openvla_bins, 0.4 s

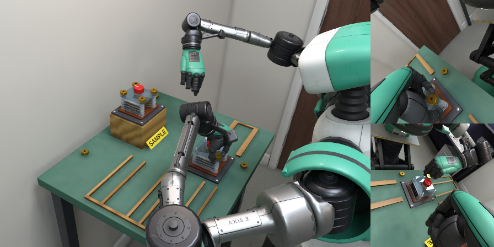R 33 -105 1111, -8 82 57, 15 57 -81, 0, tips 21 44 80, 18 48 125, 6 44 74, -10 40 66, -23 39 60. L 97 96 978, -6 81 58, -69 39 -61, 17, tips 15 -24 124, 15 -69 126, 6 -43 74, -10 -40 66, -21 -39 59. Base. Camera 709, 8 -82 -57

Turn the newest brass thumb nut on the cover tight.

128 128 128 128 128 128 0 128 128 128 128 128 128 128 128 128 128 128 128 128 128 128 128 127 130 130 126 127 44 128 128 128 128 127 128 128 128 128 128 128 128 128 128 128 128 128 128
